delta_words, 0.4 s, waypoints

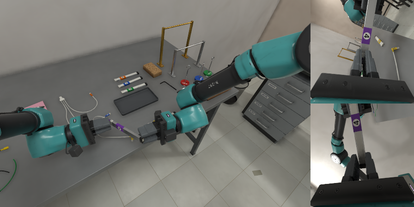R -16 435 269, -92 0 -39, 9 97 -22, 17. L -146 456 321, 92 -1 39, 10 97 -21, 7. Camera 575, 4 73 68, 100 -5 0

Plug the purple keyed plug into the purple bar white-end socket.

R left 4 away 2 cw 1 close 17 L right 5 up 1 near 2 cw 1 close 7
